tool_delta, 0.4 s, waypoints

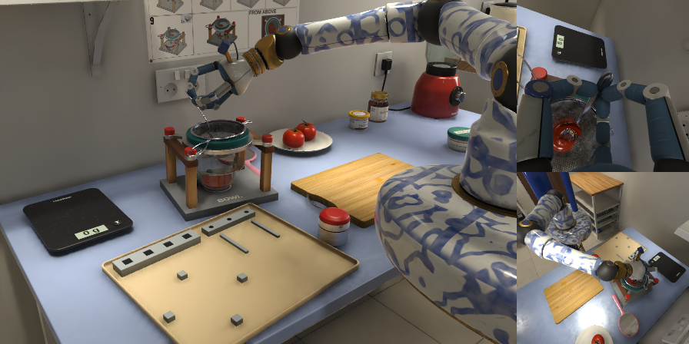R -144 293 1017, -84 47 -27, -30 0 95, 8, tips 0 -16 132, 5 5 132, -10 6 131. Base. Camera 526, 1 42 91, 100 -1 0

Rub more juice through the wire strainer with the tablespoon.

R503500516500500500492t500503499i497495496m500499499 B500500500
